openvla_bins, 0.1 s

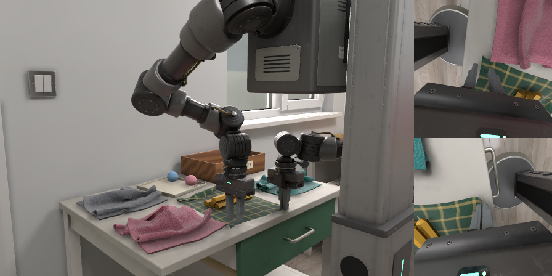R 255 224 1144, 0 99 16, 69 11 -72, 2. L 82 229 1015, 1 99 15, -69 -10 71, 24. Base. Camera 410, 0 -99 -15

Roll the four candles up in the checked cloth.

128 128 128 128 128 128 10 125 127 124 128 128 128 56 128 128 128
